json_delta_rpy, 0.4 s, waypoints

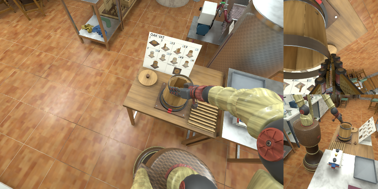R 462 270 1037, 20 63 -75, -86 49 18, 1. Base. Camera 28 226 1762, 37 23 -90, 53 -85 0

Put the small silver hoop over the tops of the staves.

{"arm": {"position": {"x": -1.6, "y": 0.9, "z": -15.9}, "rotation": {"roll": 0.6, "pitch": 0.2, "yaw": -0.8}, "grip": 0.00}, "base": {"forward": 0.1, "left": 0.0, "turn_left": 0.0}}
